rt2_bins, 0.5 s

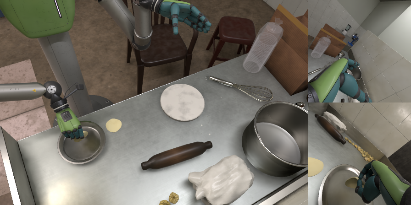R 534 -8 62, 29 5 -96, 94 19 29, 0, tips 17 39 106, 19 53 107, 6 45 63, -10 43 56, -22 42 51. L 513 444 484, 99 -3 -16, -3 -100 3, 96, tips 15 12 123, 21 -106 124, 4 -106 125, -13 -107 122, -28 -104 102. Camera 1025 75 978, -49 25 -83, 38 92 5

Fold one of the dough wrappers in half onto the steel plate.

0 147 130 111 124 147 129 255 128 128 128 128 128 128 128 128 128 128 128 128 128 128 128 128 128 128 128 128 128 0 128 128 128 128 128 128 128 128 128 128 128 128 128 128 128
